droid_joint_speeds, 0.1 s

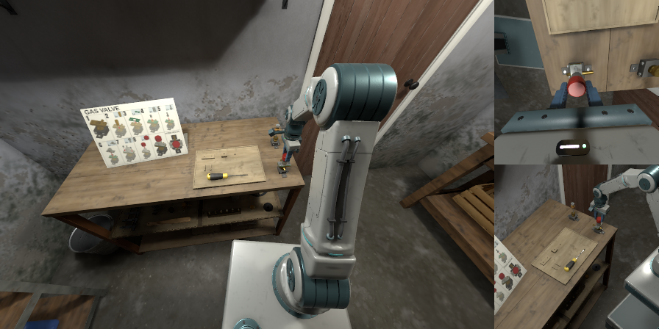R joints -2 28 -2 106 1 46 -101, 550 6 115, 0 -1 -100, 98 19 0, 34. Torso joints 524. Camera 1 156 691, 64 4 -77, 7 -100 0

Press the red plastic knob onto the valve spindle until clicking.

[0.00, 0.03, 0.00, 0.01, 0.00, -0.04, 0.00, 0.78, 0.005]
